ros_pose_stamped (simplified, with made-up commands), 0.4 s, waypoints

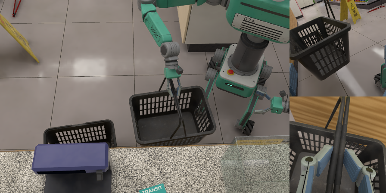R 589 -279 675, 62 42 -66, 56 -83 0, 19. L 386 108 572, 11 -98 -15, -99 -11 -5, 116. Base. Camera 1393 -111 1888, -51 -20 -84, -41 91 2
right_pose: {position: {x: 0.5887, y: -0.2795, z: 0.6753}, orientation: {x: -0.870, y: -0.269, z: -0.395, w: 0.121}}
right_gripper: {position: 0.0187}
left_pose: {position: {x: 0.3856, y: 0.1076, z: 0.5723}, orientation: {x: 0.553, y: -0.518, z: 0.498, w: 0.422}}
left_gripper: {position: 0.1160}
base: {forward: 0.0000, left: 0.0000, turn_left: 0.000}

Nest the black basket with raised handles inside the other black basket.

right_pose: {position: {x: 0.5886, y: -0.2802, z: 0.6769}, orientation: {x: -0.871, y: -0.266, z: -0.396, w: 0.120}}
right_gripper: {position: 0.0015}
left_pose: {position: {x: 0.3857, y: 0.1074, z: 0.5723}, orientation: {x: 0.553, y: -0.519, z: 0.498, w: 0.421}}
base: {forward: 0.0242, left: -0.0387, turn_left: 0.000}
